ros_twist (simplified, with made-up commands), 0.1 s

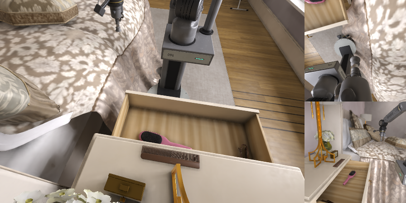R 333 -286 1048, 0 0 -100, 0 -100 0, 40. Camera 903 -71 1357, -60 -5 -80, -15 99 5

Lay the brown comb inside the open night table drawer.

twist: {linear: {x: 0.077, y: 0.063, z: -0.025}, angular: {x: 0.04, y: -0.05, z: -0.44}}
gripper: {position: 0.040}
